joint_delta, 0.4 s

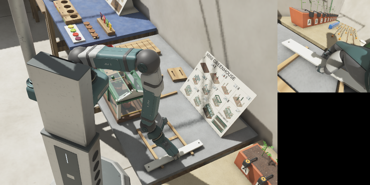R joints 94 65 117 -45 36, 58 -501 24, 34 -22 -91, -52 -85 2, 20, tips 15 21 124, 16 69 125, 6 44 71. Torso joints 768. Base. Camera -817 -612 1233, 69 26 -68, 39 -92 5

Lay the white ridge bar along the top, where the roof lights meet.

R500497502501500486t501515497i502484496m500500494 B500500500
